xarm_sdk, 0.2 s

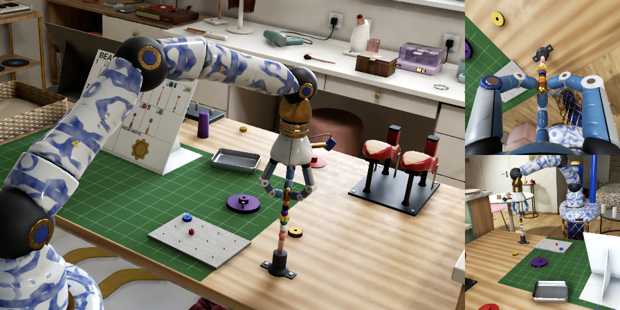R 529 -328 194, 0 -1 -100, -99 -14 0, 19, tips 0 -18 131, 15 8 132, -15 9 132. Camera -620 -546 815, 87 26 -42, 32 -95 7
arm.set_servo_cartesian([528.6, -327.6, 193.6, -179.8, -0.4, -82.0])
arm.set_gripper_position(111)
arm.move_thumb(0.0, -17.8, 130.9)
arm.move_index(15.0, 7.9, 131.5)
arm.move_middle(-14.8, 8.6, 131.5)

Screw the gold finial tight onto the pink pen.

arm.set_servo_cartesian([528.8, -327.4, 193.6, -179.8, -0.4, -55.2])
arm.set_gripper_position(125)
arm.move_thumb(0.0, -17.9, 130.9)
arm.move_index(16.5, 8.9, 132.1)
arm.move_middle(-16.3, 9.2, 131.8)
